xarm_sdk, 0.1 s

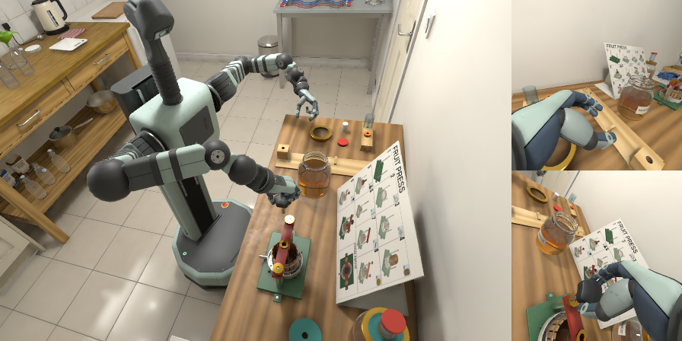R 517 -93 231, -1 1 -100, 67 74 0, 41, tips 13 12 104, 20 66 106, 5 66 105, -8 35 47. L 360 362 149, 9 -82 -57, -99 -11 0, 41, tips 13 -12 105, 20 -66 105, 5 -66 105, -8 -34 55. Base. Camera 774 -509 894, -43 52 -74, 84 54 -10
right.set_servo_cartesian([516.7, -93.5, 231.5, 179.9, -0.9, 138.1])
right.set_gripper_position(437)
right.move_thumb(13.0, 12.2, 104.5)
right.move_index(20.3, 66.1, 105.5)
right.move_middle(4.9, 66.2, 105.2)
right.move_ring(-8.3, 35.4, 47.4)
left.set_servo_cartesian([360.1, 362.2, 149.3, -179.8, -55.5, -84.0])
left.set_gripper_position(433)
left.move_thumb(12.8, -12.4, 104.7)
left.move_index(20.3, -66.3, 105.5)
left.move_middle(4.9, -66.0, 105.2)
left.move_ring(-8.1, -34.0, 55.3)
base.move(0.0, 0.0, 0.0)

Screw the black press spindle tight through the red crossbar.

right.set_servo_cartesian([541.1, -136.0, 230.9, 179.9, -0.4, 135.1])
right.set_gripper_position(279)
right.move_thumb(14.7, 34.4, 99.7)
right.move_index(19.0, 54.0, 103.6)
right.move_middle(4.5, 55.3, 102.2)
right.move_ring(-8.2, 34.7, 48.1)
left.set_servo_cartesian([360.1, 362.5, 149.4, -179.7, -55.5, -84.0])
left.set_gripper_position(432)
left.move_thumb(13.2, -11.8, 104.7)
left.move_index(20.2, -66.7, 105.4)
left.move_middle(4.7, -66.8, 105.2)
left.move_ring(-8.1, -33.7, 55.1)
base.move(-0.1, 0.1, 0.0)
